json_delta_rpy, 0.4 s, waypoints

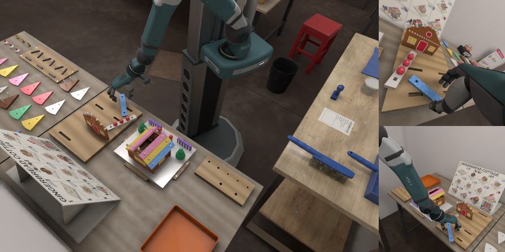R -60 -506 61, 2 -5 -100, -30 -95 4, 50, tips 15 15 124, 21 79 125, 4 79 126. Base. Camera 766 -730 941, -49 37 -79, 53 85 7

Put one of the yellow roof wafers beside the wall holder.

{"arm": {"position": {"x": 144.6, "y": 11.8, "z": 54.2}, "rotation": {"roll": -13.2, "pitch": -22.0, "yaw": -6.5}, "grip": 0.53, "thumb": {"thumb_x": 0.1, "thumb_y": -1.3, "thumb_z": 0.0}, "index": {"index_x": -0.1, "index_y": 0.7, "index_z": -0.1}, "middle": {"middle_x": 0.0, "middle_y": 0.7, "middle_z": -0.1}}, "base": {"forward": -0.1, "left": 0.0, "turn_left": 0.0}}
